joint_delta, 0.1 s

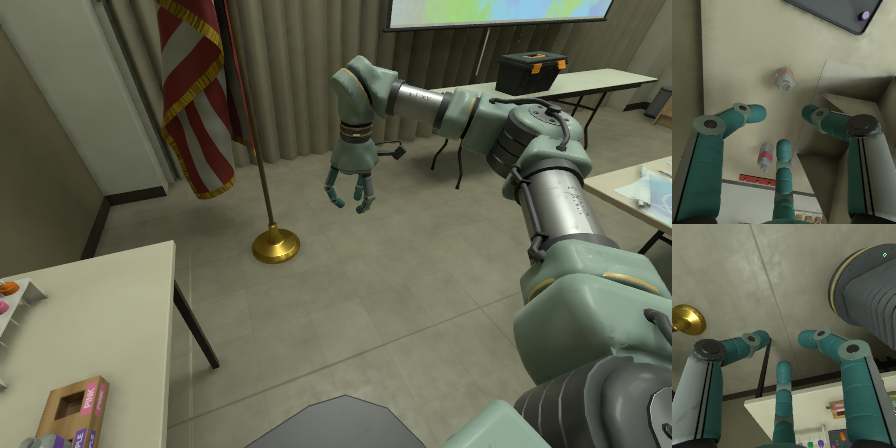R joints 100 52 -90 87 -126 121 51, 533 -351 283, 0 -1 -100, -54 84 0, 35, tips 0 -26 146, 22 13 146, -22 13 146. L joints 105 75 -109 49 -120 109 -115, 396 715 222, -1 0 -100, 60 -80 -1, 44, tips 0 30 147, 26 -15 146, -26 -15 146. Torso joints 375. Base. Camera 99 -43 660, 66 -40 -64, -52 -86 0

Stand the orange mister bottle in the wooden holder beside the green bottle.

Rt500500500i501500500m499500500 L363493537480602369591501t500500500i500500500m500500500 B500500500
